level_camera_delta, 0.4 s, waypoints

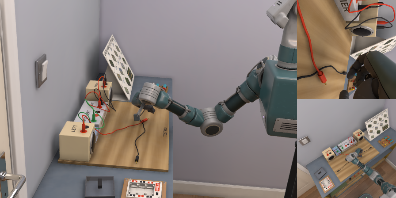R 38 705 1581, 44 68 58, -79 0 61, 13, tips 18 27 107, 17 67 108, 6 43 74, -10 40 66, -21 39 59. Base. Camera 776, 2 38 92, 100 -6 0

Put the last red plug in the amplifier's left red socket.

R498518501503499502496t500502499i500498499m499500500l500500500 B500500500
